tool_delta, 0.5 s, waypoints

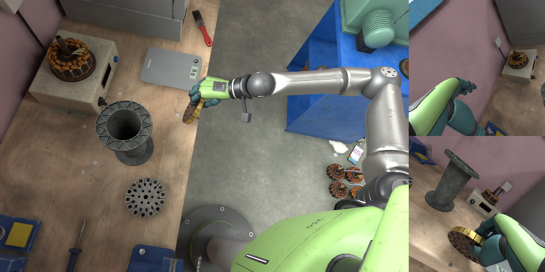R 73 724 393, -31 95 5, -94 -31 15, 8, tips 17 36 123, 20 60 125, 4 58 124, -12 56 121, -27 56 109. L -319 345 102, 0 100 0, 70 0 -71, 96, tips 15 12 123, 21 -106 124, 4 -106 125, -13 -107 122, -28 -104 102. Camera 823, 12 93 36, 99 -13 0

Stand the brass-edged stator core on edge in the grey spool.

R519562403518499500492t504538478i499476489m500491496r500497499l500499500 L500501500500500500500
